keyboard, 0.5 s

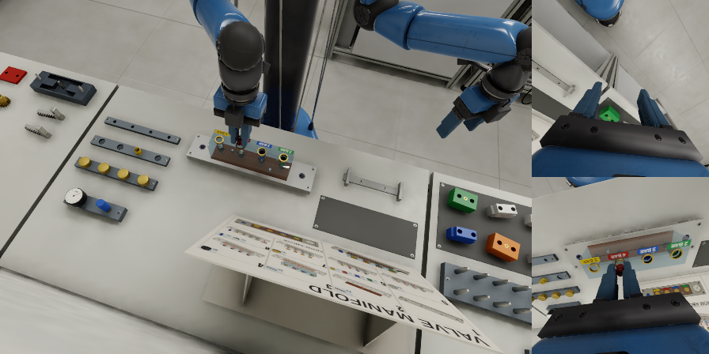R -38 574 379, -4 99 -14, 95 0 -30, 14. L 461 568 414, 0 100 0, 95 0 30, 64. Base. Camera 1534, 3 90 44, 100 -3 0

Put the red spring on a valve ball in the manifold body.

R> d1 f11 i1 x14
